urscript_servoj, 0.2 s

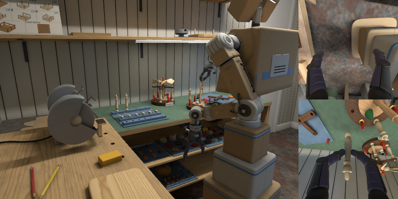R joints 84 36 -75 74 -74 -27 35, 585 -319 1007, 50 -4 -87, 8 100 -1, 12, tips 0 -15 146, 0 13 146. L joints -34 -8 1 114 30 -78 55, 130 290 705, 0 0 -100, 0 -100 0, 126, tips 0 75 146, 0 -74 147. Torso joints 559. Base. Camera -523 1068 1263, 78 -57 -24, -59 -80 -1
servoj([1.4659, 0.6233, -1.3157, 1.2859, -1.2998, -0.4772, 0.6039]) # right
rq_move(231) # right
set_thumb([0.000, -0.015, 0.146]) # right
set_index([0.000, 0.013, 0.146]) # right
servoj([-0.5923, -0.1332, 0.0102, 1.9965, 0.5279, -1.3612, 0.9679]) # left
rq_move(0) # left
set_thumb([0.000, 0.075, 0.146]) # left
set_index([0.000, -0.074, 0.147]) # left
set_torso([0.559])
set_base([0.000, 0.000, 0.0000])

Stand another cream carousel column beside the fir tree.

servoj([1.3849, 0.6389, -1.3301, 1.3404, -1.2293, -0.5239, 0.6144]) # right
rq_move(255) # right
set_thumb([0.000, -0.004, 0.141]) # right
set_index([0.000, -0.004, 0.139]) # right
set_base([0.000, 0.000, 0.0001])
